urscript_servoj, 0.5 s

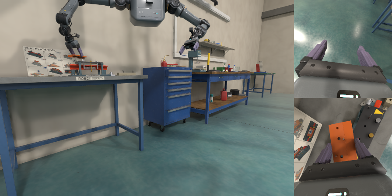R joints 2 95 -58 83 -69 21 103, 58 -627 1041, -51 25 -82, 44 90 0, 70. L joints 17 57 -53 104 -18 -8 -141, 478 187 1028, 53 -58 -62, -80 -59 -12, 94. Torso joints 655. Base. Camera 1455 -293 869, -97 19 -16, 19 98 -1
servoj([0.0343, 1.6549, -1.0184, 1.4498, -1.1998, 0.3682, 1.7893]) # right
rq_move(66) # right
servoj([0.2981, 0.9999, -0.9204, 1.8205, -0.3214, -0.1465, -2.4621]) # left
rq_move(0) # left
set_torso([0.655])
set_base([0.000, 0.000, 0.0000])

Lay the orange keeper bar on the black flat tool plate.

servoj([0.0725, 1.7662, -1.1878, 1.6421, -0.9174, 0.5567, 2.2469]) # right
rq_move(93) # right
servoj([0.2981, 0.9991, -0.9207, 1.8202, -0.3212, -0.1472, -2.4624]) # left
